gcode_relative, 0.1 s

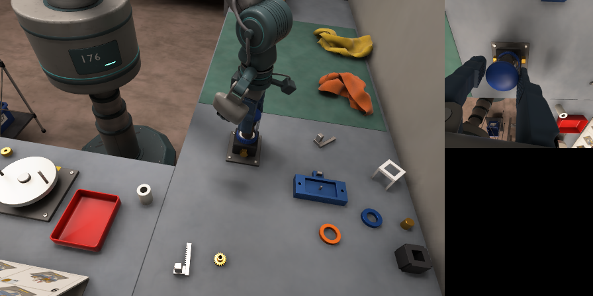R 668 232 915, 0 0 -100, 58 -82 0, 59. Camera 1029 -79 1390, -53 36 -77, 50 86 6

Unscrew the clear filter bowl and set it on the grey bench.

G91 G1 X-0.3 Y0.4 Z0.1 A0.0 B0.0 C0.0 S42.1
